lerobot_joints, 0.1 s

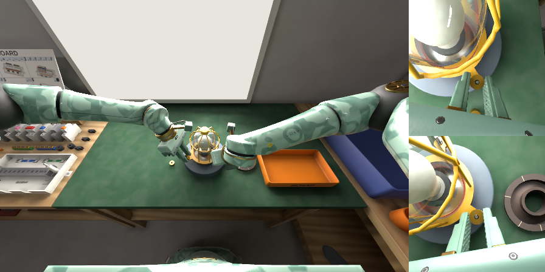R joints 101 26 -117 123 -155 81 74, 447 -70 68, 44 9 -89, 22 -97 1, 21. L joints 104 31 -119 100 -80 53 -68, 456 71 68, -13 -41 -90, -96 30 0, 21. Torso joints 294. Base. Head 0 49. Camera 161 -1 527, 66 0 -75, 0 -100 0
{"right_j1.pos": 101.1, "right_j2.pos": 25.9, "right_j3.pos": -116.7, "right_j4.pos": 122.7, "right_j5.pos": -155.2, "right_j6.pos": 81.2, "right_j7.pos": 73.7, "right_grip.pos": 19, "left_j1.pos": 104.4, "left_j2.pos": 31.4, "left_j3.pos": -119.2, "left_j4.pos": 99.8, "left_j5.pos": -80.5, "left_j6.pos": 53.1, "left_j7.pos": -67.9, "left_grip.pos": 19, "t1.pos": 294.4, "forward.pos": 0.0, "left.pos": 0.0, "turn_left.pos": 0.0, "pan.pos": -0.1, "tilt.pos": 48.8}

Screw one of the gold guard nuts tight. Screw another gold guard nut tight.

{"right_j1.pos": 102.9, "right_j2.pos": 30.8, "right_j3.pos": -118.7, "right_j4.pos": 123.3, "right_j5.pos": -149.3, "right_j6.pos": 67.1, "right_j7.pos": 57.7, "right_grip.pos": 32, "left_j1.pos": 107.9, "left_j2.pos": 33.4, "left_j3.pos": -123.5, "left_j4.pos": 107.7, "left_j5.pos": -91.5, "left_j6.pos": 42.3, "left_j7.pos": -34.2, "left_grip.pos": 31, "t1.pos": 293.9, "forward.pos": 0.0, "left.pos": 0.1, "turn_left.pos": 0.0, "pan.pos": -0.1, "tilt.pos": 48.8}
